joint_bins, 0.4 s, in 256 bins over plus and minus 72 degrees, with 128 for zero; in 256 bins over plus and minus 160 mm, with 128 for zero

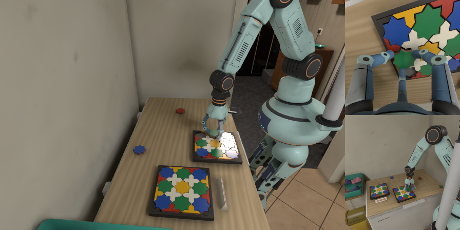R joints -25 31 120 -4 26 -16, 380 183 56, 0 0 -100, 71 71 0, 46, tips 0 -30 146, 27 16 146, -27 15 146. Torso joints 320. Base. Camera 517 914 591, 7 -85 -52, -100 -8 -1

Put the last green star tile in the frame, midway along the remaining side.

128 129 128 128 127 128 57 128 126 129 130 129 129 127 129 129 128 128 128 128
